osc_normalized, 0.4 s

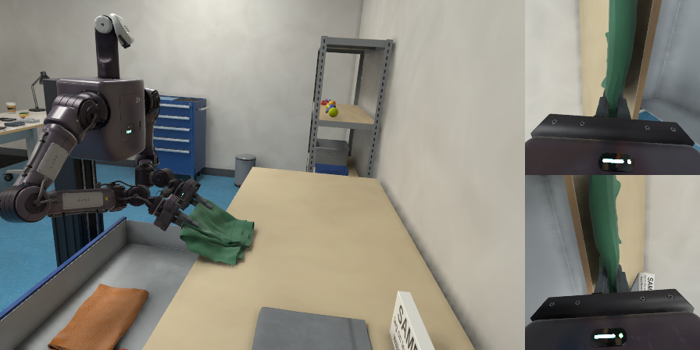R 408 -143 884, 88 10 -47, 48 1 88, 10. L 408 21 883, 88 -8 -47, -47 1 -88, 10. Base. Camera 760 -1202 1417, -12 95 -29, 99 14 6

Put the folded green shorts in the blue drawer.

[0.001, 0.005, 0.166, 0.000, 0.000, 0.000, 0.90, -0.001, 0.003, 0.170, 0.000, 0.000, 0.000, 0.90, 0.000, 0.000, 0.000]
